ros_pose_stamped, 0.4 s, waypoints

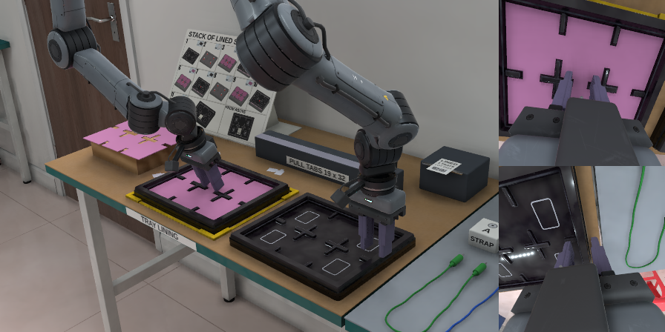R 158 -489 56, 0 0 -100, -3 -100 0, 32. L 176 0 34, 34 0 -94, 0 -100 0, 33. Base. Camera -727 -1087 732, 62 66 -42, 70 -71 -7
right_pose: {position: {x: 0.1581, y: -0.4887, z: 0.0562}, orientation: {x: -1.000, y: 0.017, z: -0.002, w: 0.001}}
right_gripper: {position: 0.0324}
left_pose: {position: {x: 0.1759, y: 0.0001, z: 0.0338}, orientation: {x: 0.985, y: 0.000, z: 0.173, w: 0.002}}
left_gripper: {position: 0.0327}
base: {forward: 0.0000, left: 0.0000, turn_left: 0.000}

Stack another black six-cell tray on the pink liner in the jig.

right_pose: {position: {x: 0.1580, y: -0.4872, z: 0.0422}, orientation: {x: -1.000, y: 0.017, z: -0.002, w: 0.001}}
left_pose: {position: {x: 0.1786, y: 0.0081, z: 0.0470}, orientation: {x: 0.984, y: -0.001, z: 0.176, w: 0.000}}
left_gripper: {position: 0.0237}
base: {forward: 0.0000, left: -0.0003, turn_left: 0.000}
